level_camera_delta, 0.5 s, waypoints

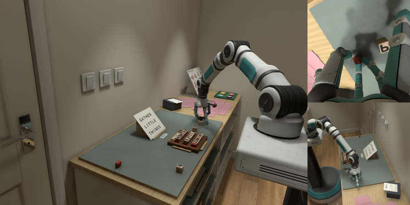R 347 519 1358, 5 99 9, -98 3 18, 22, tips 0 -19 147, 109 -35 133, 10 13 146, -12 17 147, -110 -36 132. Base. Camera 566, 1 30 96, 100 -3 0

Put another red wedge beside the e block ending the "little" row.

R458456409500500500485t500502499i496501503m499500501r501497499l501500500 B500499500
